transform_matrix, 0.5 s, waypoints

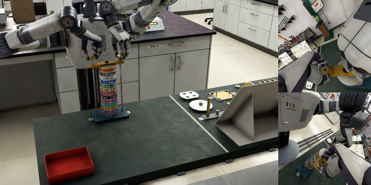R 411 -68 327, 0 0 -100, -36 93 0, 24, tips 15 26 124, 24 65 125, 6 64 125, -10 43 56, -22 42 51. L 410 63 316, 0 0 -100, -91 -42 0, 23, tips 15 -26 124, 24 -63 125, 6 -65 126, -10 -43 56, -22 -42 51. Base. Camera 1772 -300 800, -85 29 -43, 32 95 -1
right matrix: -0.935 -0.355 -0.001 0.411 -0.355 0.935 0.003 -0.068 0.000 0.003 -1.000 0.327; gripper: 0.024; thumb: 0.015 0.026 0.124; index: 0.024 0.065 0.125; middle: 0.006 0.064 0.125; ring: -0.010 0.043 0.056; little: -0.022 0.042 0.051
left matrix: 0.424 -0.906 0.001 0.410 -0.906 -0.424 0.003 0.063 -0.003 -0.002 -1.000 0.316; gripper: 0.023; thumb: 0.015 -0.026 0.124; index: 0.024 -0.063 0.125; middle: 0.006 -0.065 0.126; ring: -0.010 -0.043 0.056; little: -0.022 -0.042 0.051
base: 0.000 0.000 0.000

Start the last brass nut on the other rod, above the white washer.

right matrix: -0.935 -0.355 -0.001 0.412 -0.355 0.935 0.004 -0.067 0.000 0.004 -1.000 0.316; gripper: 0.009; thumb: 0.018 0.040 0.120; index: 0.022 0.057 0.124; middle: 0.006 0.060 0.123; ring: -0.010 0.043 0.055
left matrix: 0.424 -0.906 0.000 0.410 -0.906 -0.424 0.003 0.064 -0.003 -0.001 -1.000 0.315; gripper: 0.008; thumb: 0.015 -0.041 0.120; index: 0.023 -0.057 0.124; middle: 0.006 -0.058 0.123; little: -0.021 -0.041 0.052
